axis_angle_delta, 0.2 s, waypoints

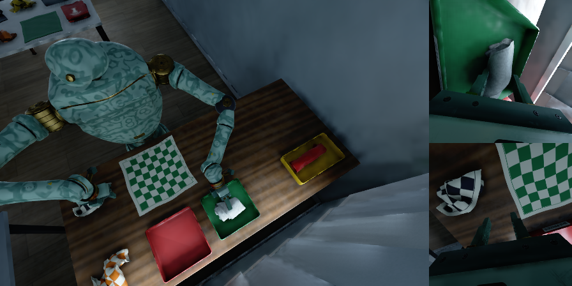R 413 -220 149, 0 1 -100, 18 98 1, 44. L 685 227 53, 69 0 -72, 72 1 69, 49. Base. Camera 763 118 1005, -37 21 -91, 50 87 0

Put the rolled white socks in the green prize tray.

right position: 0.0 0.0 0.0; gripper: 4.3
left position: 0.4 0.0 0.3; rotation: 0.52 -0.61 -0.59 0.3; gripper: 5.3
base: 0.0 0.0 0.0
